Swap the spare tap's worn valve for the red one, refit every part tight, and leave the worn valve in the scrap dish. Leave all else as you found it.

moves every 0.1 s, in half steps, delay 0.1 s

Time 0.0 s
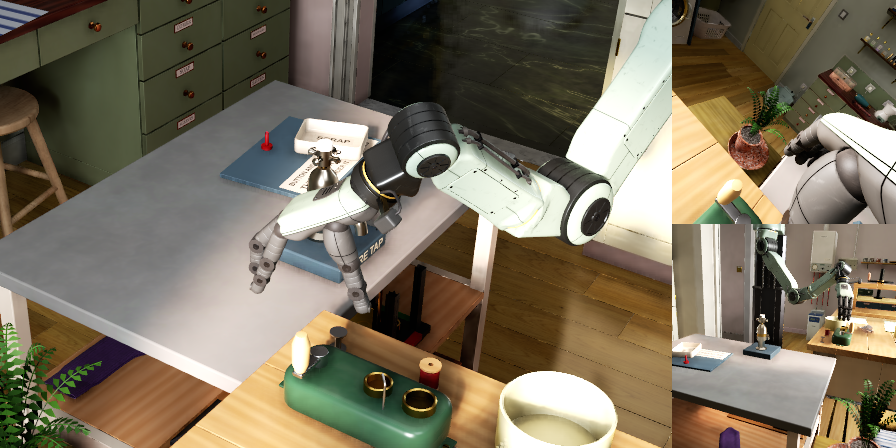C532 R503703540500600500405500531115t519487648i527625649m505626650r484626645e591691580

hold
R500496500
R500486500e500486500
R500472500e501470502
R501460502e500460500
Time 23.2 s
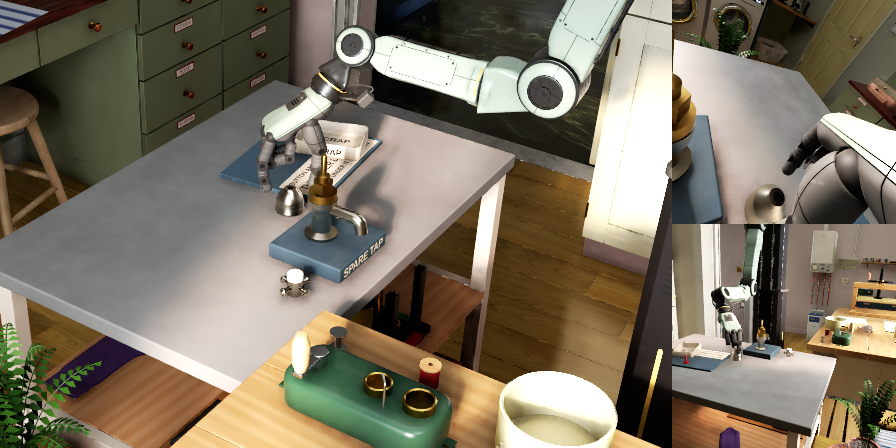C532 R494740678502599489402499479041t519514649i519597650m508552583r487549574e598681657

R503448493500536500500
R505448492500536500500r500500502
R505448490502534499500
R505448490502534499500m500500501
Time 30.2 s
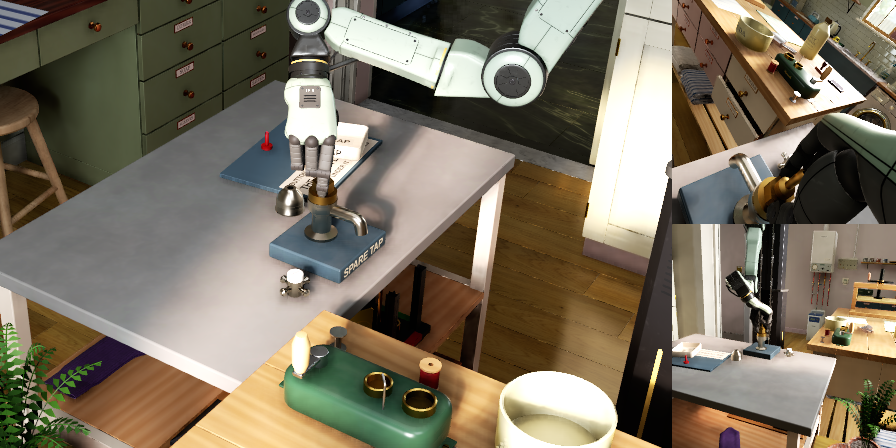C532 R507724647506600500498500400012t518536647i520581649m508554575r487551567e582676656

hold
hold
Rt504530489i506465487r500501500
R500498496500500500500t500503499i500496499r500501500
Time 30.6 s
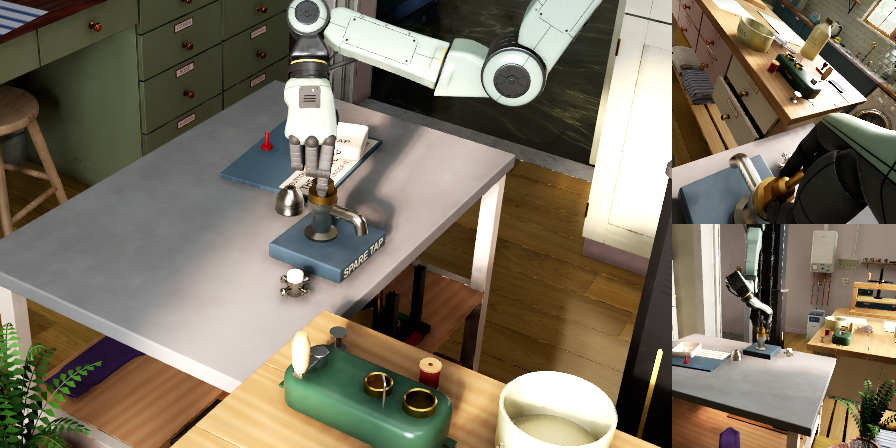C532 R507724647506600500498500400012t518536647i520581649m508554575r487551567e582675656

R500498496500502500500t500500499i499501500r500499500
Rt500501500r500499500
Rt500502500i499502500
Rt501502500
R502498499500502500500t501499499i500505500
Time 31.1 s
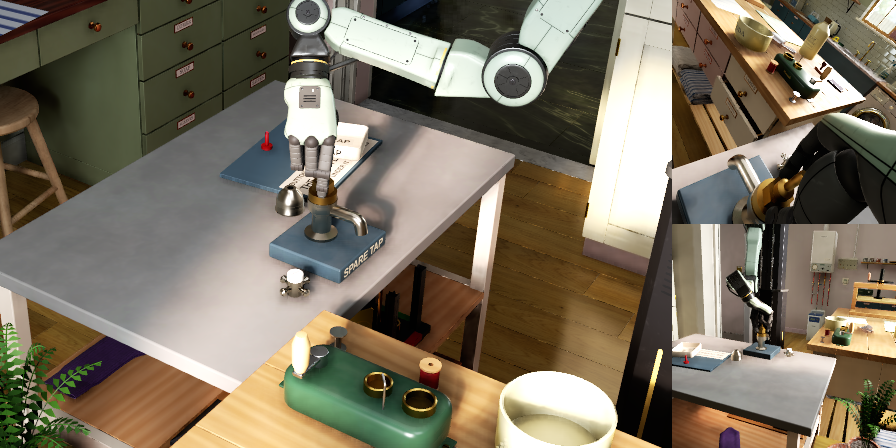C532 R507723647506600500497500400017t518532648i520582649m508554575r487550567e582676656

R500500500500504500500t501491499i500509500m500499506r500499505
R497502499500512500500t502485500i500512500m500498509r500499506
R492504503500524500500t501485501i499512501m500498509r500499507
R484502508503530501500t501489501i500512500m499500507r500499507
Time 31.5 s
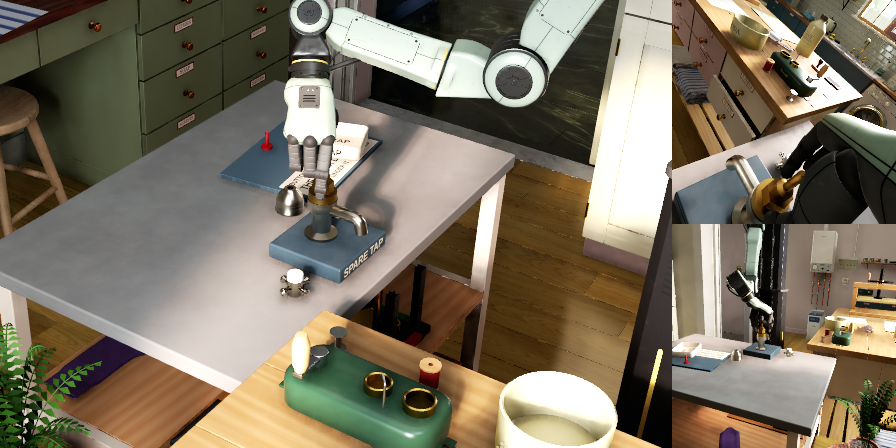C532 R507723646506600499493500400030t519523648i520592650m508553581r487549572e583676656

R476500515504532500500t500491501i500511500m499501505
R477498524508534497500t500491500i500511500r500500503
R480494532511532495500t500490500i500511500r500500502
R493488538516528492500t500489500i500510500
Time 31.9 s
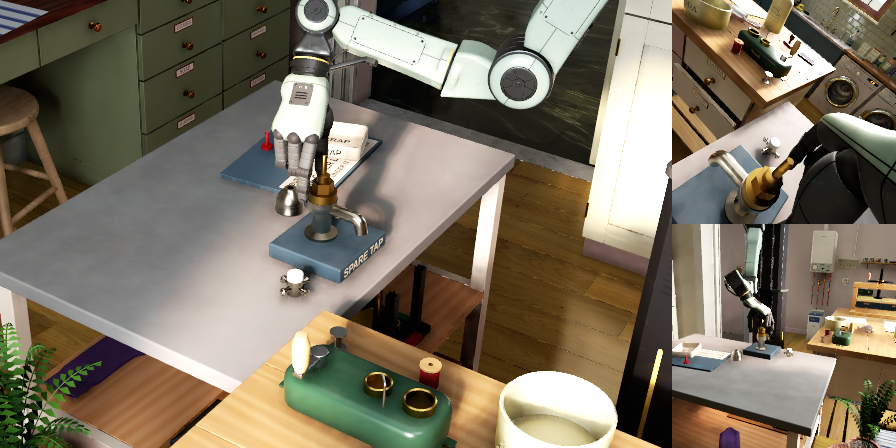C532 R503724650508600501468504405052t520509649i519607650m507553589r487549579e585677656

R506482539520524490500t500489500i500510500
R517480534520520487500t500489500i500509499
R517478527519518488500t500490499i500507498
R510486515512512492500t500492499
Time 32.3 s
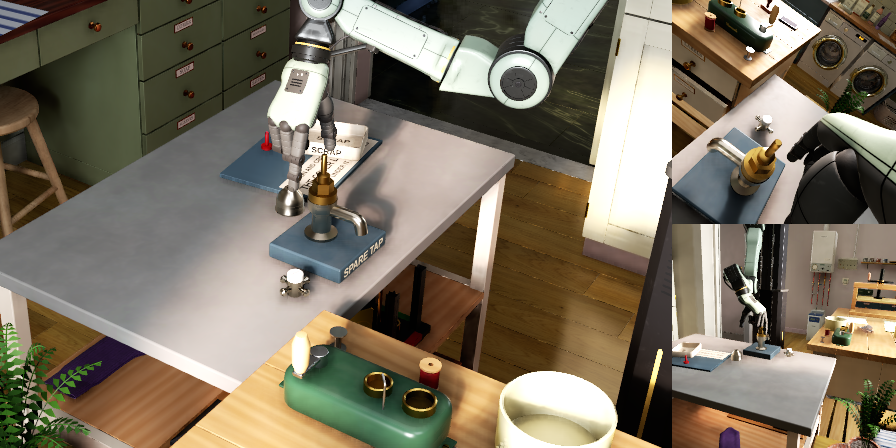C532 R504720659517598512452519414073t520495649i519621649m507553589r487548580e585677657

hold
R500500500
hold
hold
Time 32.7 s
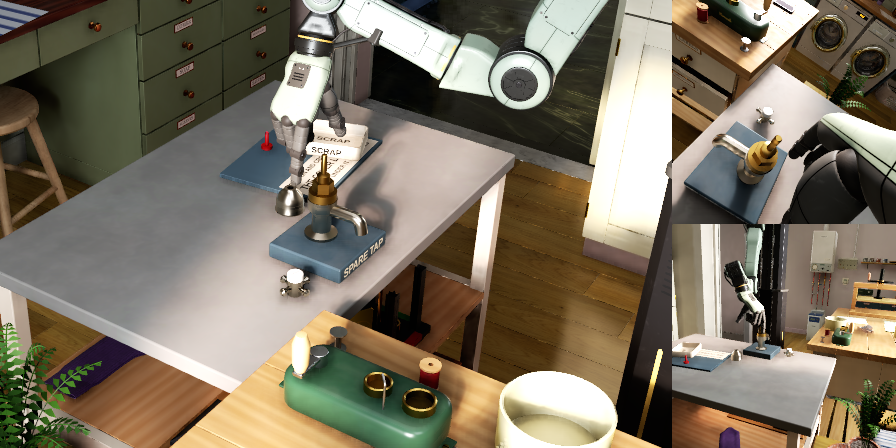C532 R505718661521597516448525418083t519487648i519625648m507553589r487548580e585677656

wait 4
Ri501500501m500499503
Ri503500501m500502519r500498509
Ri506500501m498521544r498506537
Ri506500501m497557553r497535560
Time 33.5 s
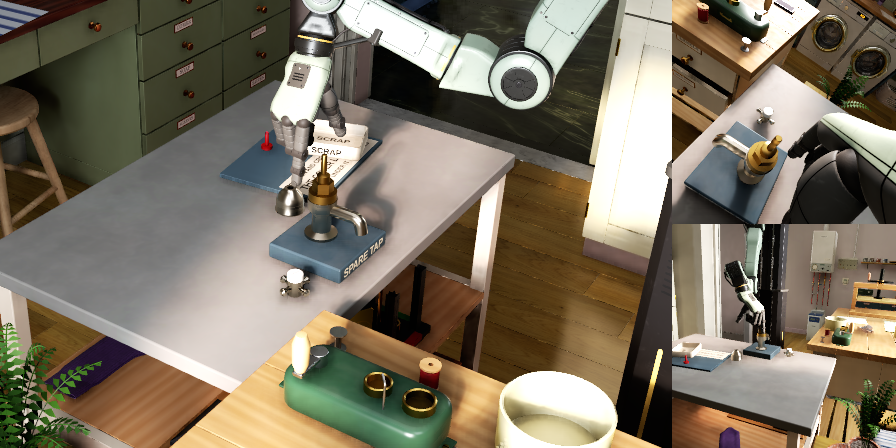C532 R505718661521597516448525418083t519487647i522625649m508553603r487546587e585677656

Rm498560537r496568553
Ri502500500m500547514r498567525
Rm501524501r501542502
Rr501517497
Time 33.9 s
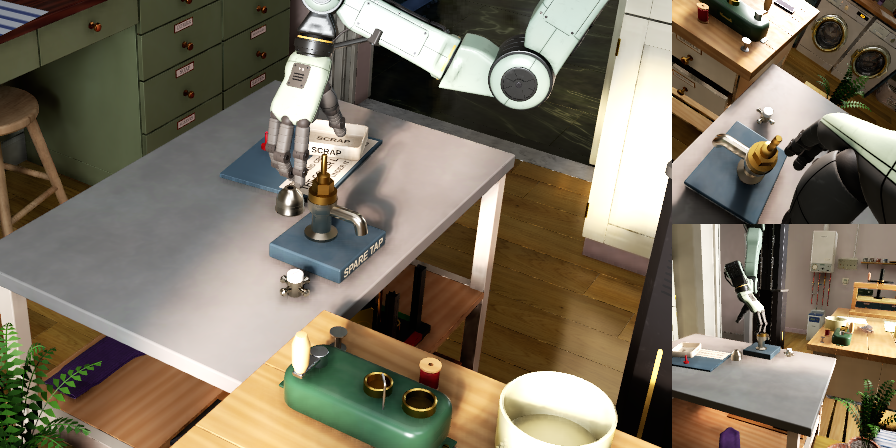C532 R505718661521596516448525418115t519487647i527625649m505619651r483616648e585677656

Rm500504499
hold
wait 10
R525500491
R549500483
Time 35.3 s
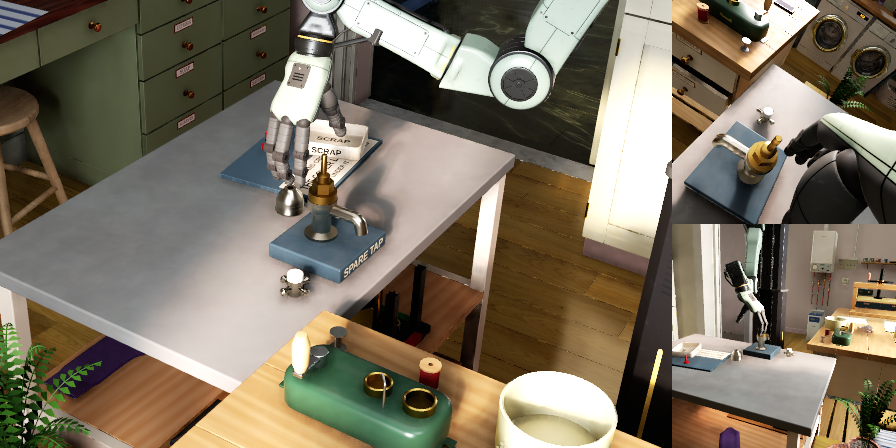C532 R505718661521597516448525418115t519487647i527625649m505626650r484626645e585677656

R556500476
R555498472
R555500472i503494502
R554502473i501496502
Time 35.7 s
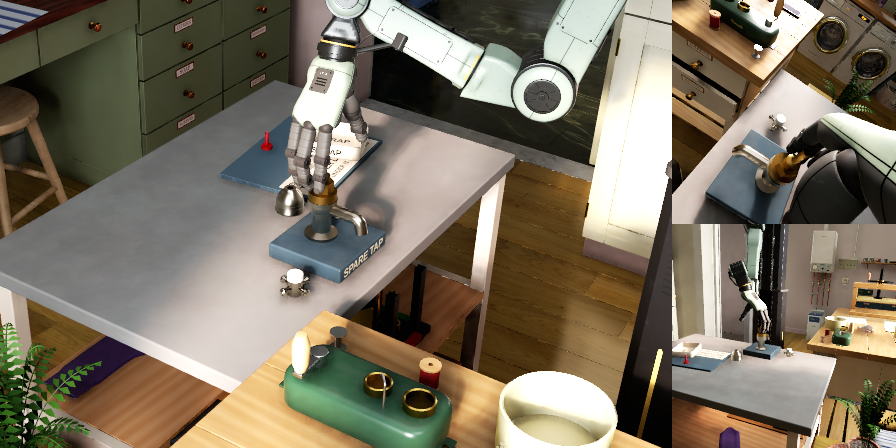C532 R515718655520597516447524419115t519487647i527628648m503629649r484626645e595681653

R551502472i500499501m502493502
R543502470i500501500
R501500480m500499500r502494502
R454500494i500501500m500501500r500499501
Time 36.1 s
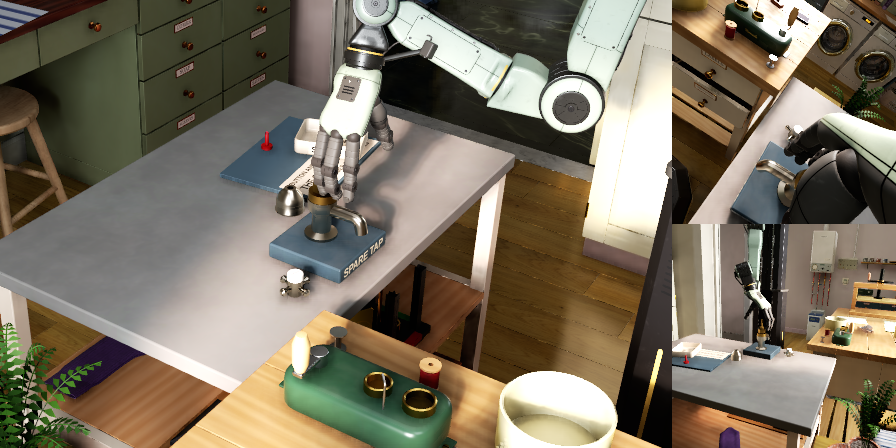C532 R526718649520597516448524418115t519487647i528625649m505625650r484627645e605683650

R420502520
R409502544r500501500
R428498558
R460498556
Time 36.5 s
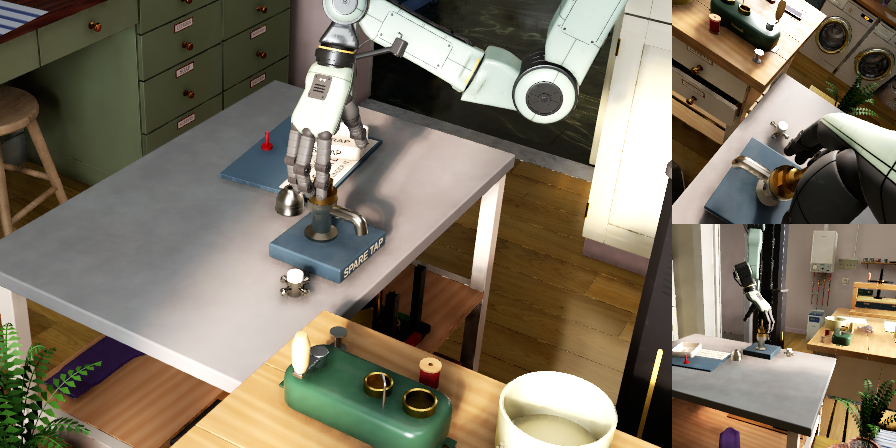C532 R511718653521596516448525418115t520487647i528625649m505626650r484626646e591679653

R506498527
R542498495
R555500474
R556500469
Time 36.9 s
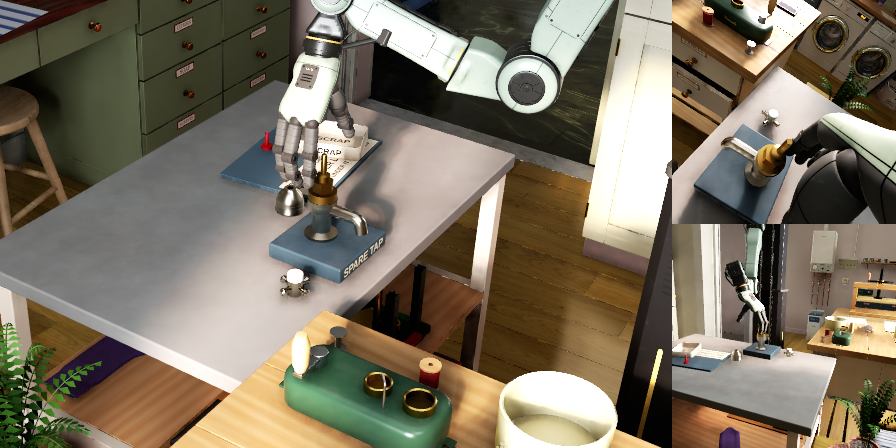C532 R510718659521597516448524418115t520487647i526628648m505626650r484627646e590679655

R555502472i502494503
R554502473m502496500
R553500471m502493501
R543500470i500501500r502495501
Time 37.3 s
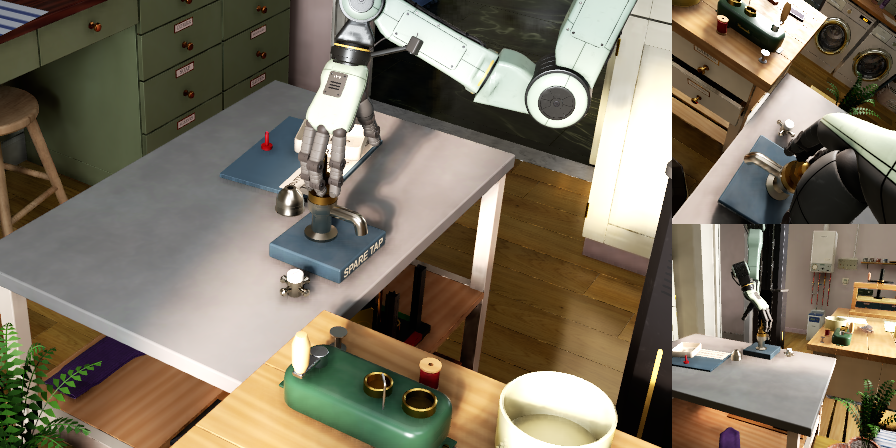C532 R521718652520597516447524418115t520487647i527624649m505628649r482631645e601682651

R500502478r502493501
R454502491m500501500r500498500
R422500519r500501500
R410500545
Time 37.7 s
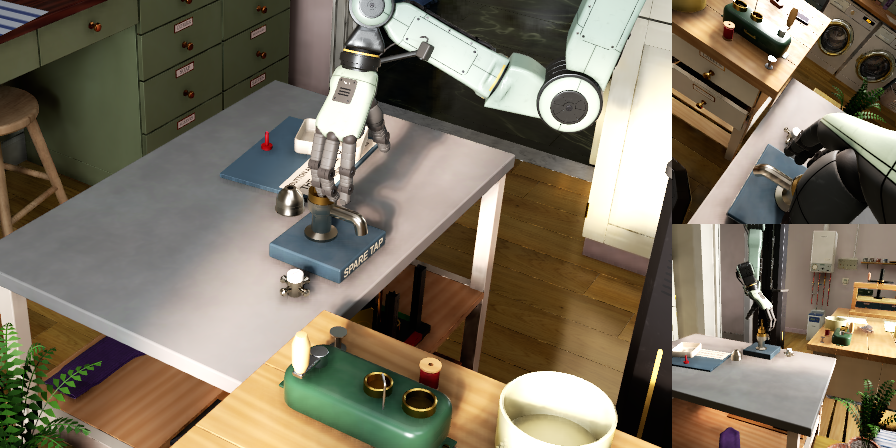C532 R522718648521597516448525418115t520487647i527625649m506625650r484625646e601682650

R428500558
R460498556
R506498527
R543498494
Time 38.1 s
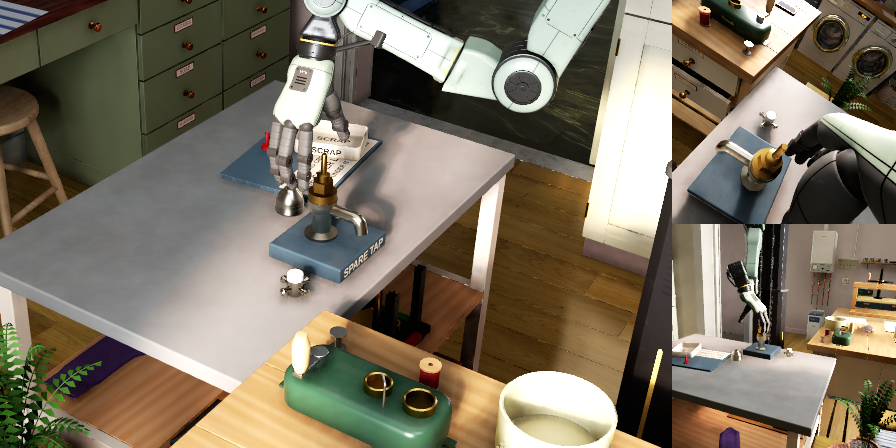C532 R506718659522596516448525418115t520487647i527625649m506626650r484627646e586677656

R555500474
R556500469
R555502472i502494503
R557502473i501496502m501496501
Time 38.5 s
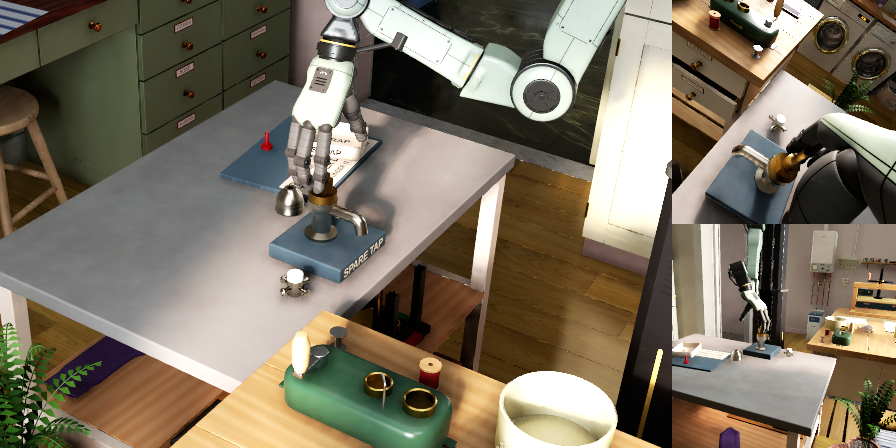C532 R515718655520597516447524418115t520487647i527628648m504629649r484627646e595681653

R553500471i500499500m501493501
R543502470r501495501
R500502478m500499500r501493502
R452500492i500501500m500501500r500498500
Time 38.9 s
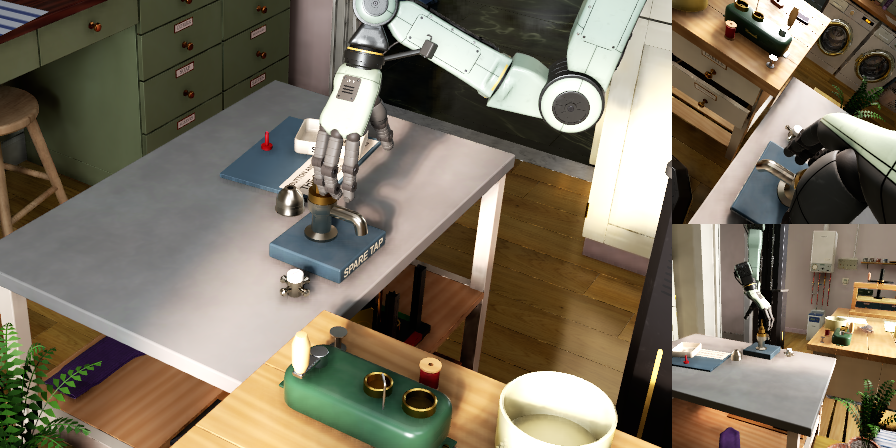C532 R526718649520597516448524418115t520487647i527624649m505625650r484628645e605683650

R420500520
R412500544r500501500
R430498557
R456498557
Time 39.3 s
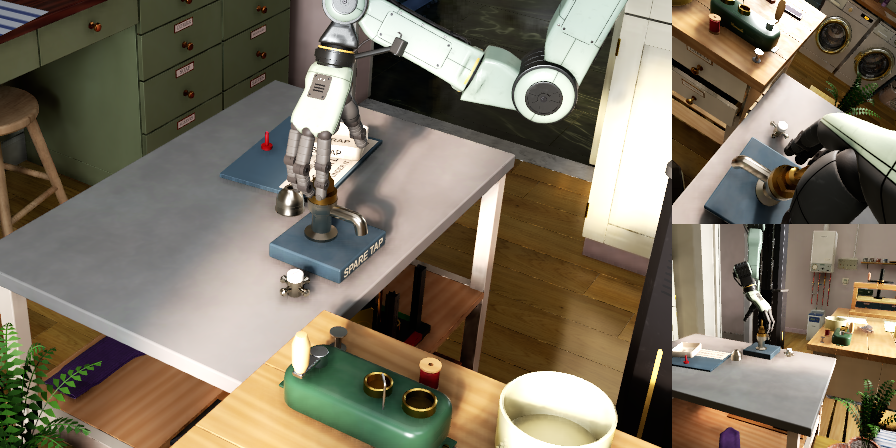C532 R511718653521596516448525418115t520487647i527626649m505626650r484626645e591679653

R482498535
R496498509
R499500498
hold
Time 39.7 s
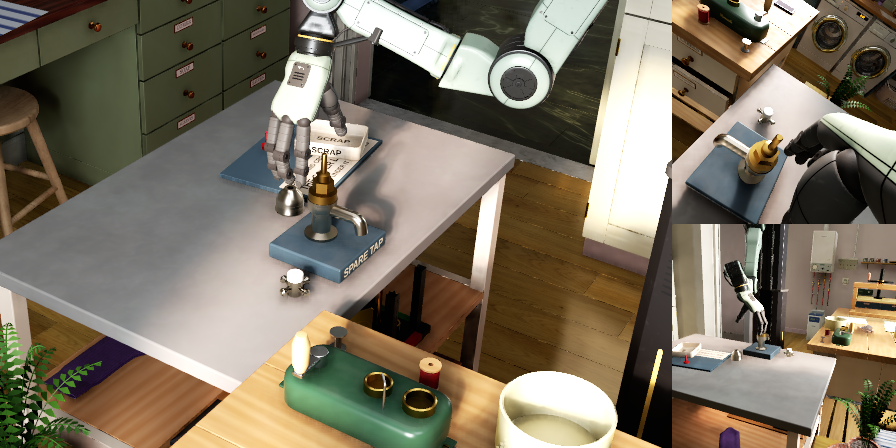C532 R506718661521597515448525418115t520487647i527625649m505626650r484626646e585677657

R503500498
R525500491
R547500484
R556500476
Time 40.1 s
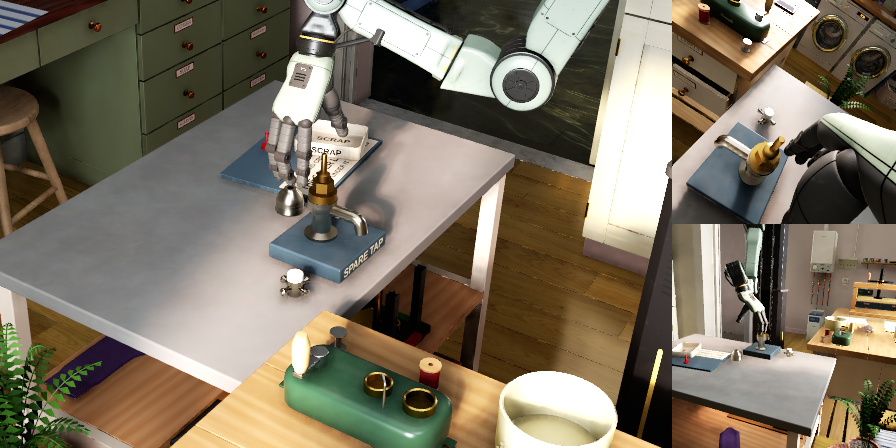C532 R507718660521597516448525418115t520487647i527625649m505626650r484626646e587678656

R555500472
R555500472i502494502
R555502474m502496501
R551502472m502493501
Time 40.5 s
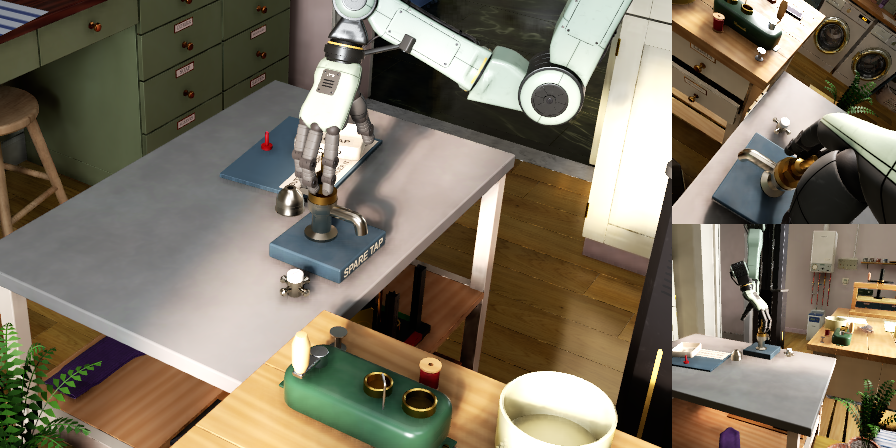C532 R518718654520597516447524418115t520487647i527625649m504631649r484626646e598681652

R541502471i500501500
R500500481m500499500r502494501
R452500492m500501500r500498500
R422502519r499500500
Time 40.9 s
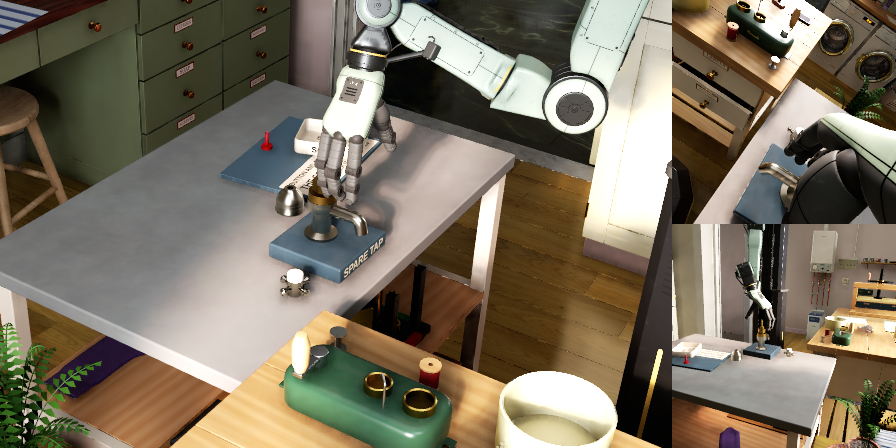C532 R525718648520597516448525418115t520487647i527625649m506625650r484626645e604683650

R412502544r500501500
R428498558
R459498555
R506498527
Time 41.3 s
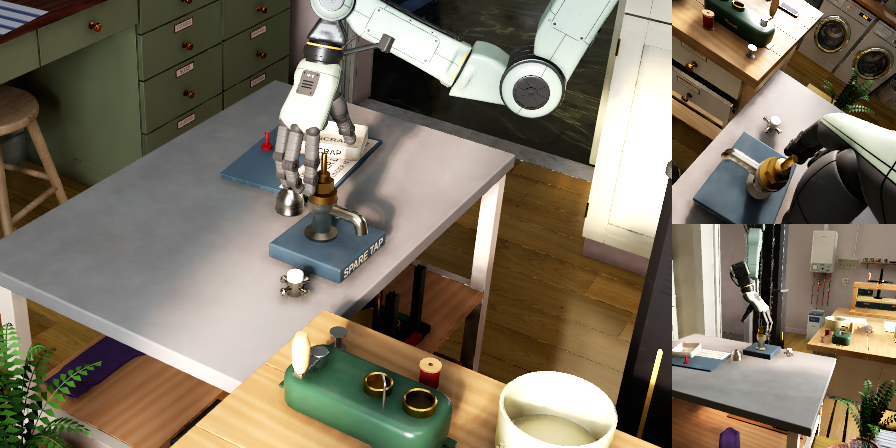C532 R508718656522596516448525418115t520487648i527625649m506626650r484626645e588678654

R542498495
R555500474
R556500469
R557502473i503494502
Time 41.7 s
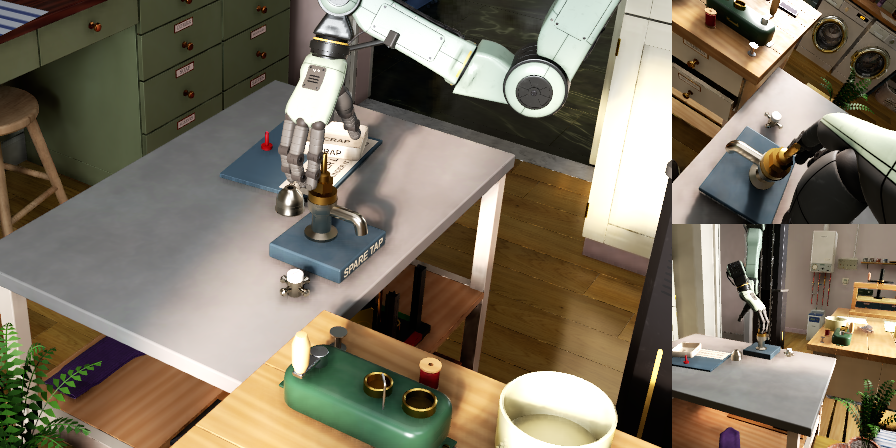C532 R513718657520597516447524418115t520487647i525630647m506626650r484626645e592680654

R557502473
R553500471i501500500m501493502
R543502470i500501500
R500502478m500499500r501494502
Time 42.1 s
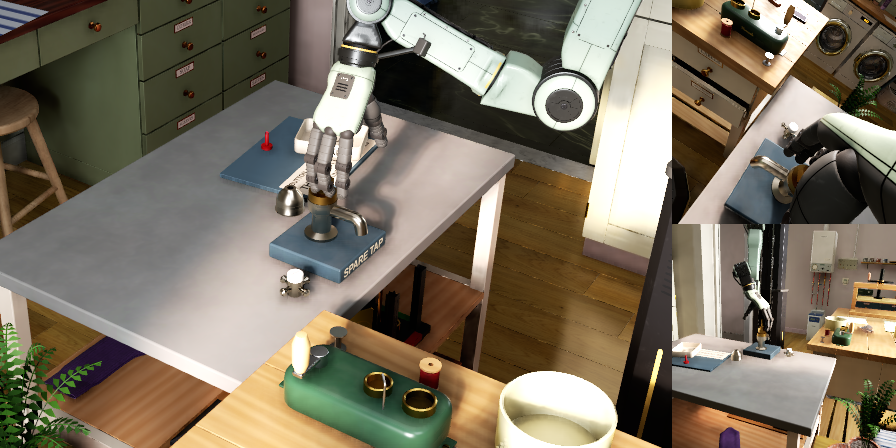C532 R524718650520597516448524418115t520487647i528624649m505626650r483631644e603683650

R452500492i499500500m500501500
R420500520r500499500
R412502544r500501500
R430500557
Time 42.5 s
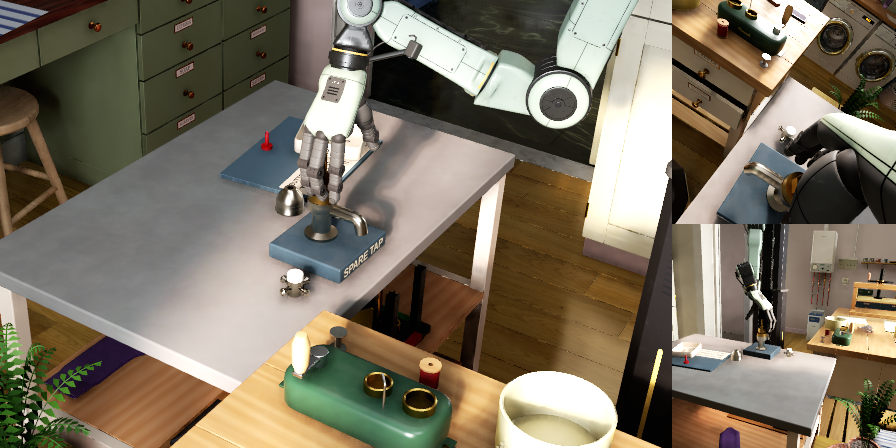C532 R517718650521596516448525418115t520487647i527625649m505626650r484625646e596681651

R459496555
R506496527
R542498495
R555500474
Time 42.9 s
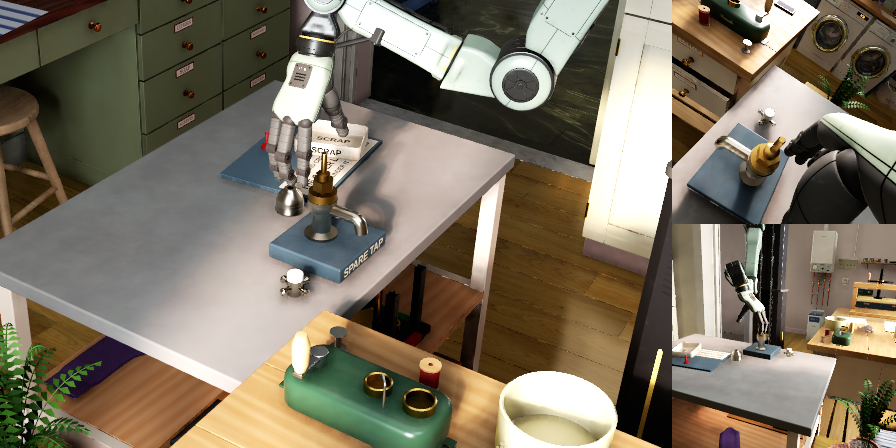C532 R507718660521596515448525418115t520487647i527625649m505626650r484627646e587678656

R556502469i502498501
R557502471i503494503
R557502473
R551502472i501500500m502493501
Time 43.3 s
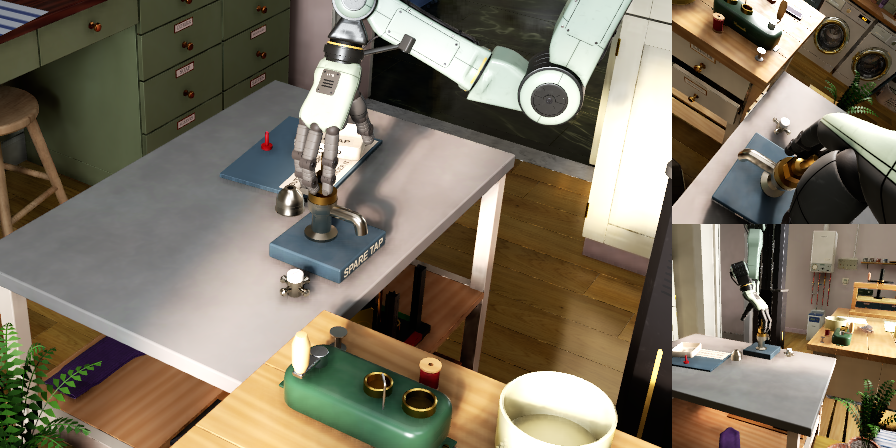C532 R518718654520597516447524418115t520487647i527625649m504631649r484627646e598681652

R543502470i500501500r502495501
R500500478m500499500r502493501
R452500492m500501500r500498500
R420500520
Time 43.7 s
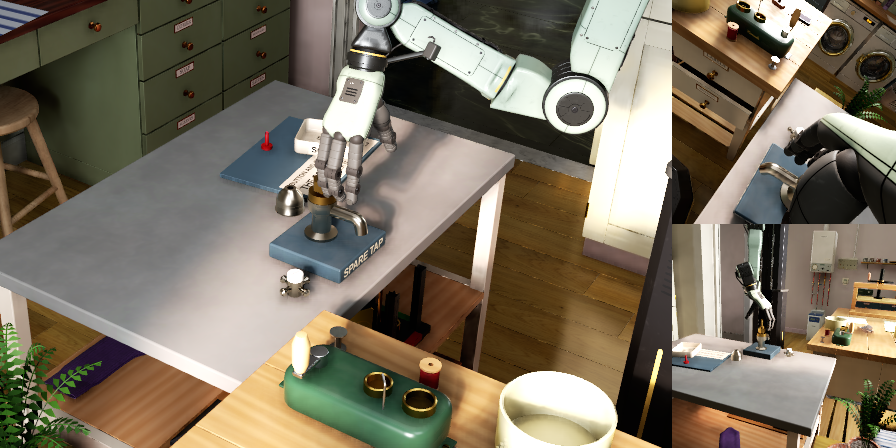C532 R525718648520597516448525418115t520487647i528625649m506625650r484626645e604683650

R412500544r500501500
R430500557r500501500
R456498557
R480498536
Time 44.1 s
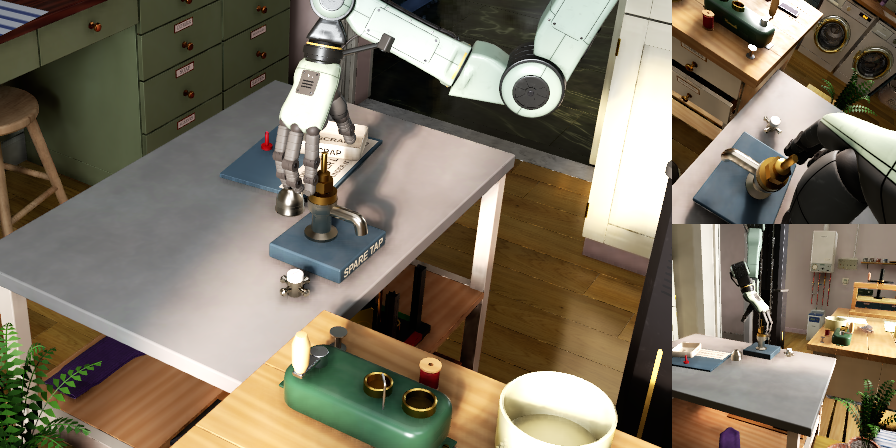C532 R508718656522596516448525418115t520487647i527625649m505626650r484626645e588678654

hold
hold
hold
hold
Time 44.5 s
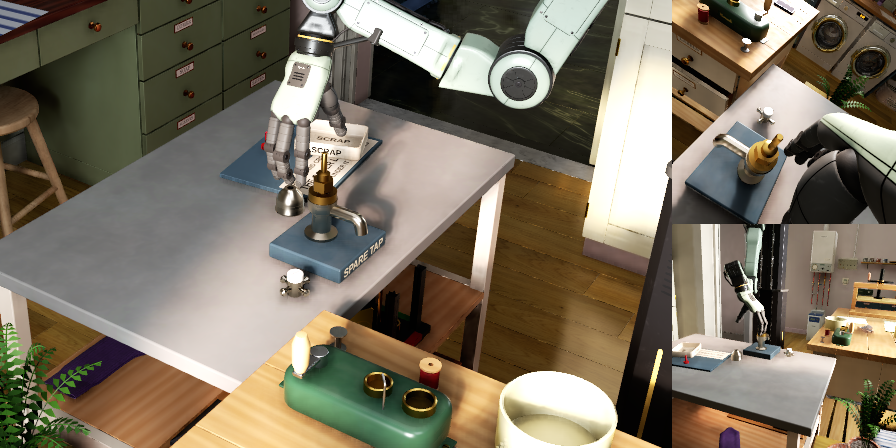C532 R505718661521597516448525418115t520487647i527625649m505626650r484626645e585677656

hold
Rm500499500
Ri498500500m500482499r500490501
Ri495500499m500452485r500456495
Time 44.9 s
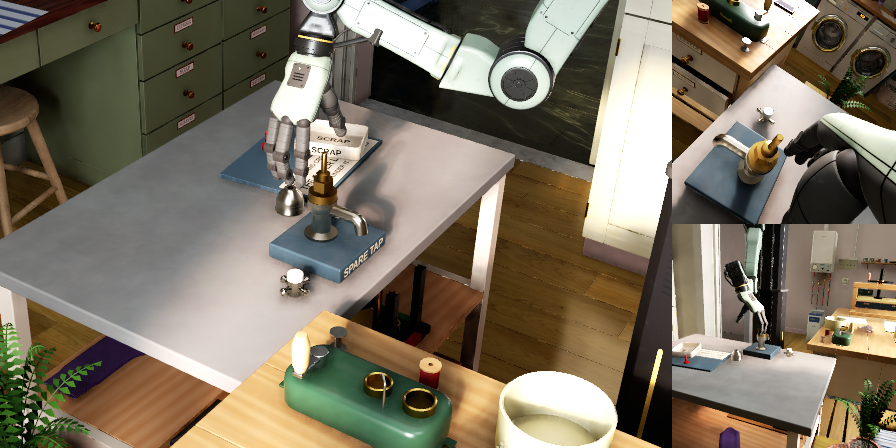C532 R505718661521597516448525418115t520487647i527625649m505626650r484626645e585677656

Ri493500499m501436458r502427464
Rm502452445r502440441
Rm502479459r503473448
Rm501495482r501497472
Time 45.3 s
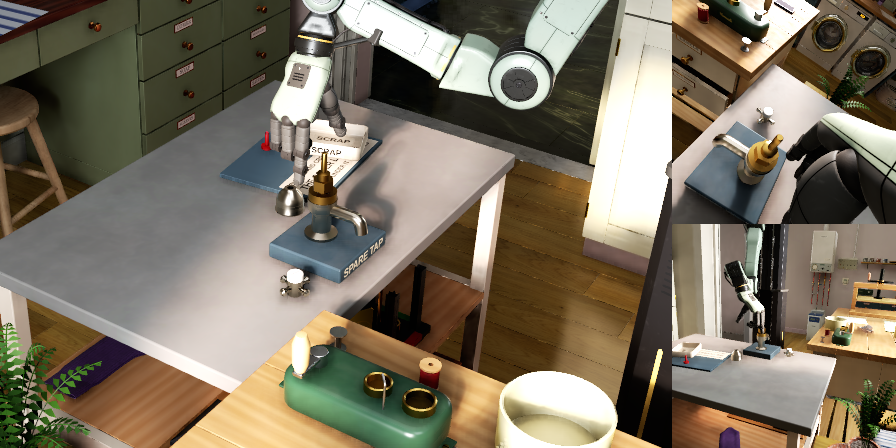C532 R505718661521596516448525418083t520487647i521620650m507558609r486552609e585677656

Rm501499495r501500490
Rr500500495
hold
Rr500500499
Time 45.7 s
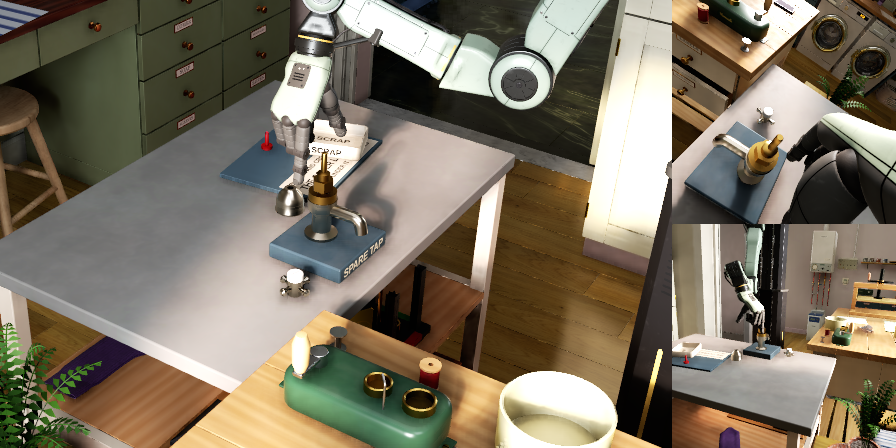C532 R505718661521597516448525418080t520487647i520620650m508553590r487549581e585677656

hold
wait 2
R506500498498514501500t500507501i500499500
R512502500497530502500t500510501i500495500
R513504499498536504500t500512501i500493500
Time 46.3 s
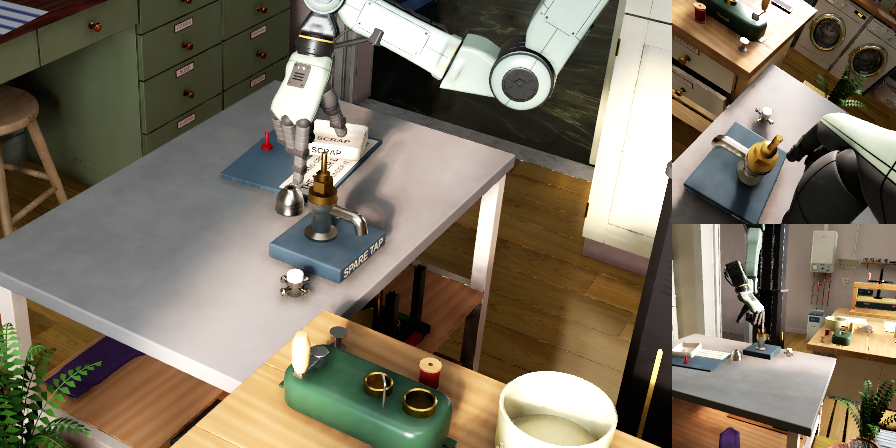C532 R506718660521597515444524420078t520489648i520619650m508553590r487549580e586677656

R514506496496536505500t499511500i499495498
R513506494496536505500t499510500
R508506495497536507500t500510500i500496499
R507506493495536508500t500511500i500493500
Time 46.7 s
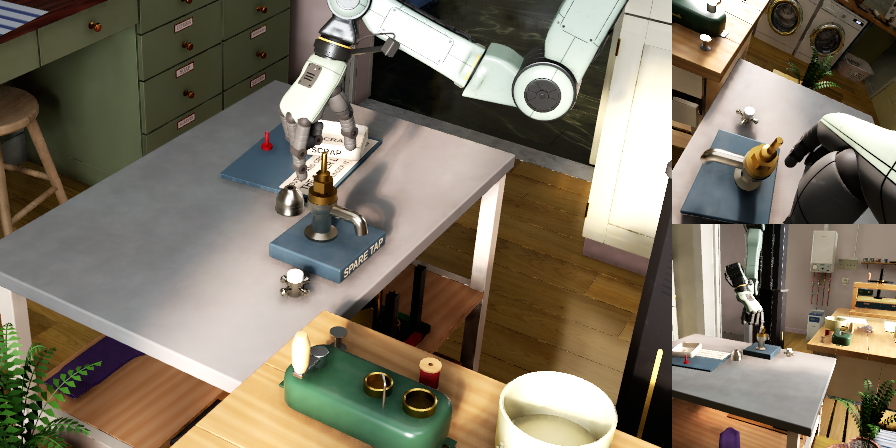C532 R509719659521598506424520439058t519504649i519609650m508553590r487549580e596681654

R506508491496536509500t500511500i500490500
R506506491498536508500t500510500i500489500
R505506490498536508500t500509500i500490500
R501506487499536510500t500508500i500490500
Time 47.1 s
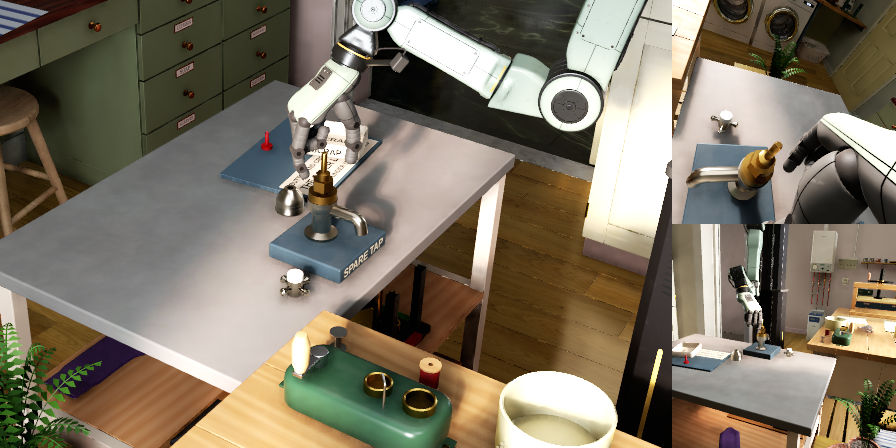C532 R510721657516599498408514462039t519517649i520599650m508553590r487549580e606683651

R501504487499534510500t500502500i500495500m500500499
R501502487499534510500t502521496i503477496m500500497r500500498
R500504486499536510500t501500500i500498500m499500500r500500501
R499502487501536509500t500503500i500497500m500500501r500500501
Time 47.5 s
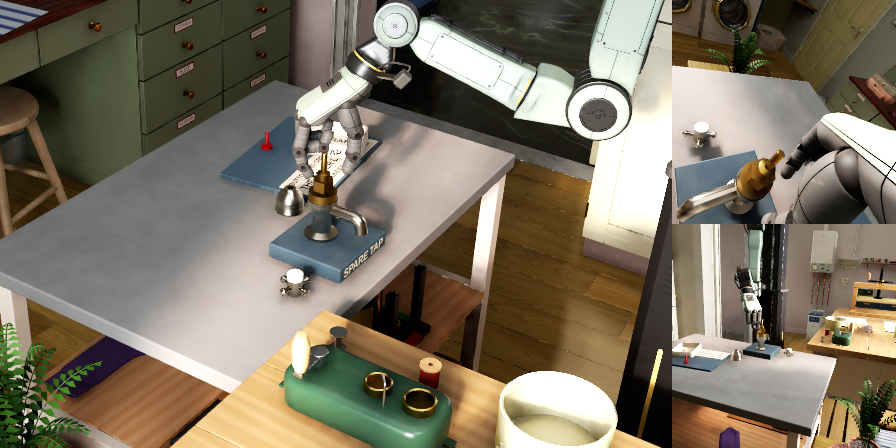C532 R510722654507600494401507489022t519528648i520585649m508553589r487549579e616684647

R500502488502536506500t499492502i498508502
R500502488500536504500
R500502488502534503500t500497500
R500500488501534502500
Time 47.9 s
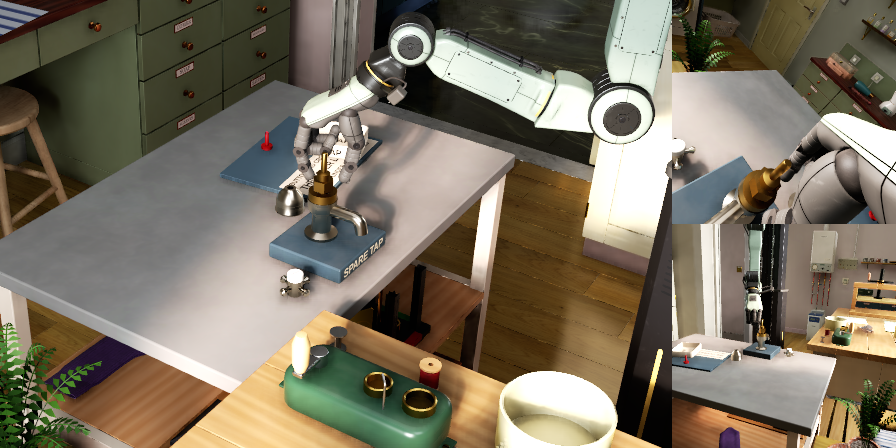C532 R509722651500600493401502517023t519527649i520586650m508553589r487549580e623685646

R500500488501536502500
R500498488501536502500
R499498491500536500500
R497500492500536500500
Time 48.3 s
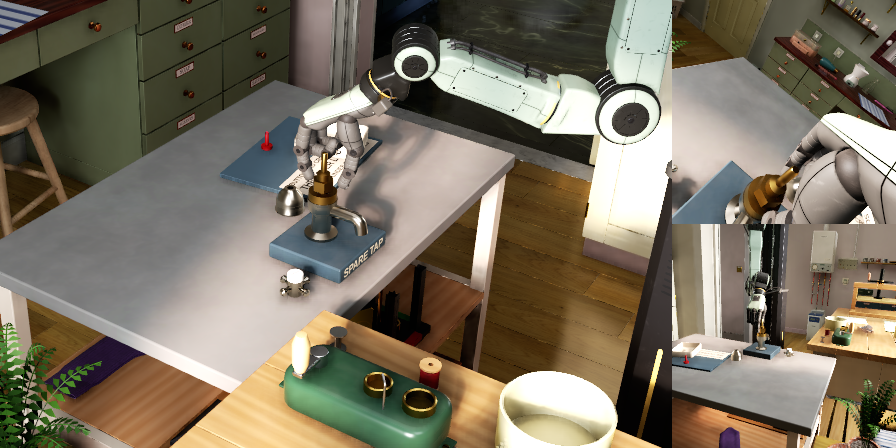C532 R509722649497600495410500543025t520526649i519587650m508553589r487549580e624685646

R497500492500536500500
R498500494500536500500
R498500497500536500500
R498500497499534498500
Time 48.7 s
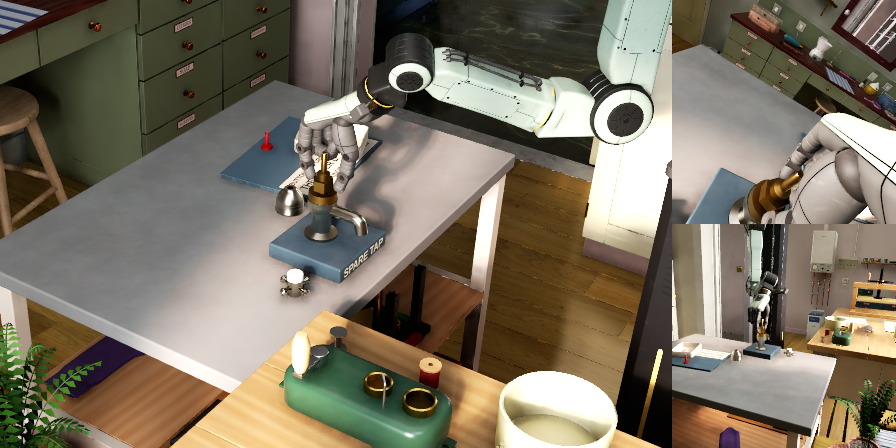C532 R508722647495600496426500567025t520526649i519587650m508553589r487549580e620685645

R498500497501532497500
R499498498502520499500
hold
hold
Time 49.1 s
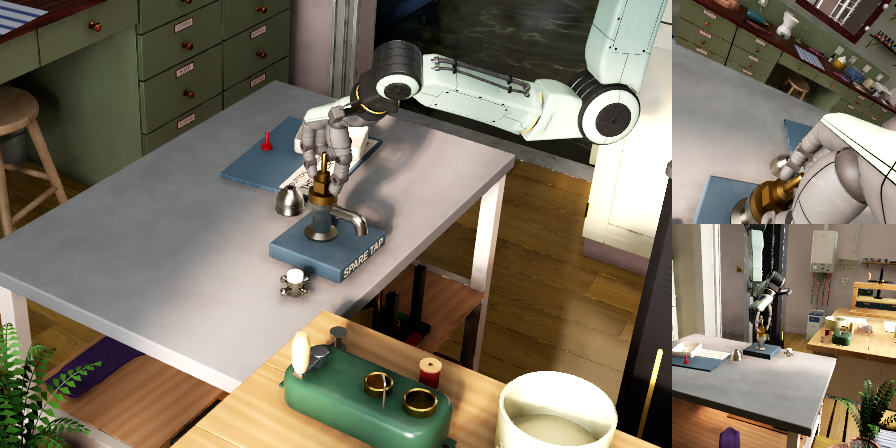C532 R508722647495600497442500582025t520526649i519587650m508553589r487549580e614684644

R501500502t500502500i500497500
Rt500506500i501494500
R500502500500498500500i501493500
Rt500505500i501493500
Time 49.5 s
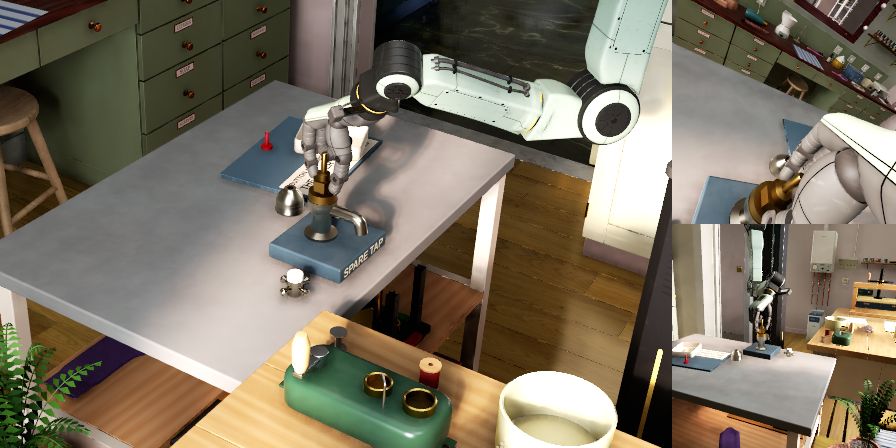C532 R508722647495600497442500582021t520528649i520584650m508553589r487549580e614684644

R500500500500496500500t500503499i500496499r500500499
R500500500500492500500t501508498i501491497m500500497r500500497
R500500500500478500500t501514497i502486496m500499496r500500496
R498498501500460500500t501514497i502486496r500500496
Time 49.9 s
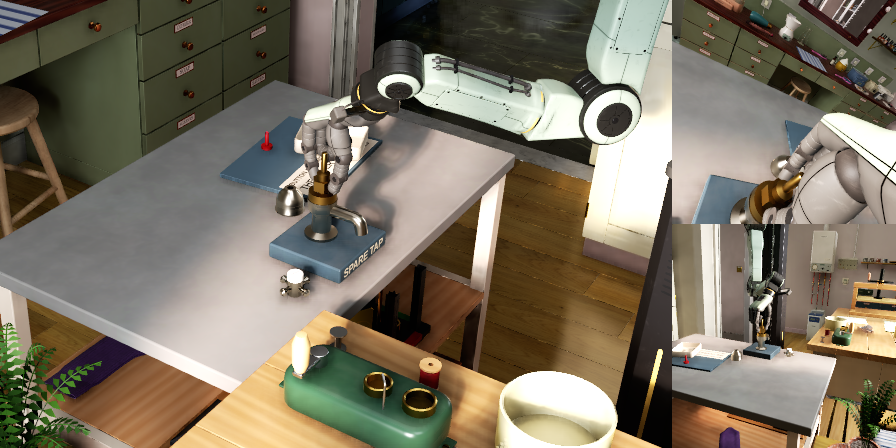C532 R508722647495600497439500579018t520530648i520581650m508553589r487549579e615684644

R500498500498448501500t501515496i502485496m500500496r500500497
R500498500498444501500t501516496i503484496m500500496r500500497
R498498501500442500500m500500496r500500497
R497498499500442500500i503483496m500500496r500501497
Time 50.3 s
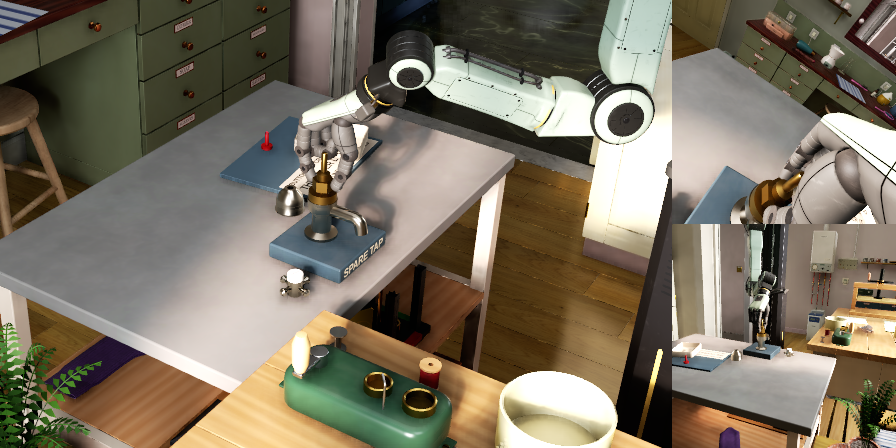C532 R508722647497600495415500552016t520531648i520580650m508552583r487549574e621685645

R499498498498442501500m500500496r500501497
R499498498498442501500
R499498498500442500500i502483495m500501497r500501497
R499498498500442500500
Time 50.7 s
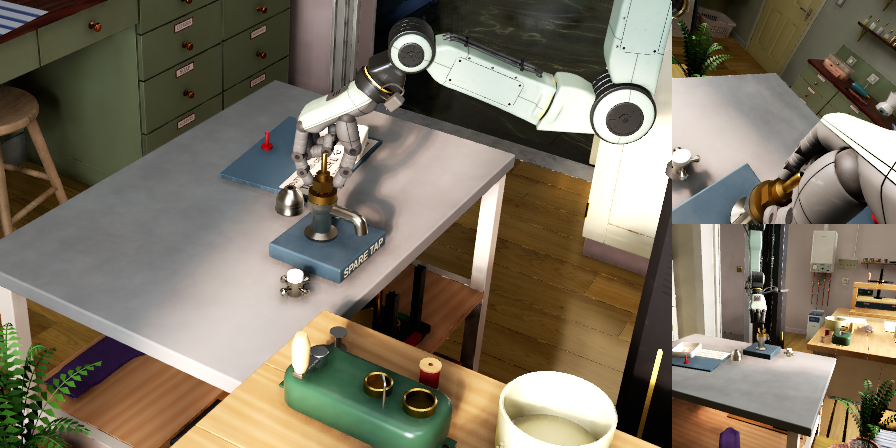C532 R508722647500600494401500510016t520531648i521580650m509552579r487550570e622685646

R499498498500440500500
R500498500500438500500m500501499r499501499
R499498498499434498500
R501498497499428498500
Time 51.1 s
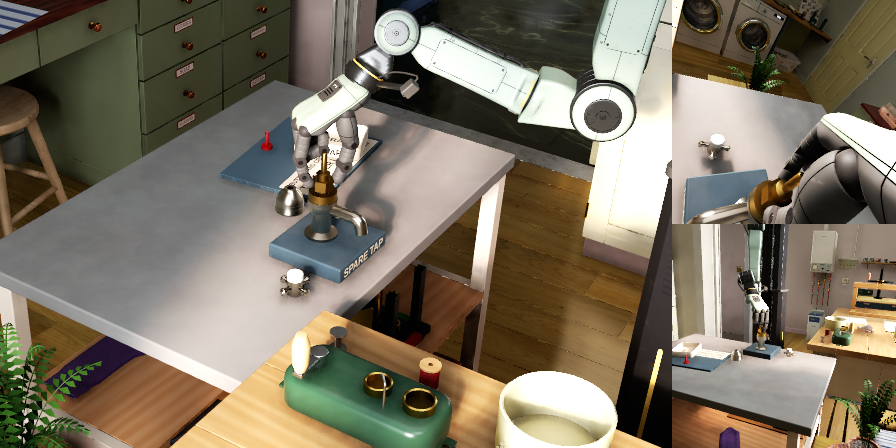C532 R507722647502600495406500465016t520531648i520580650m508554576r486551568e615684647

R501498497499422498500
R501498497499420498500
R501498497500420500500
R502496499500430500500
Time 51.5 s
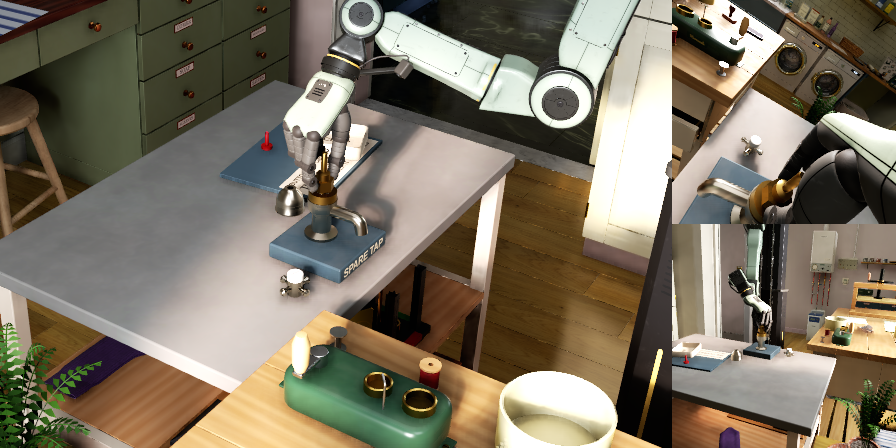C532 R507722647505600497442500419017t520531648i520580650m508554576r486551568e599682653

R502496499499450498500
R500494500499472498500
R500490500502490499500
R500490500
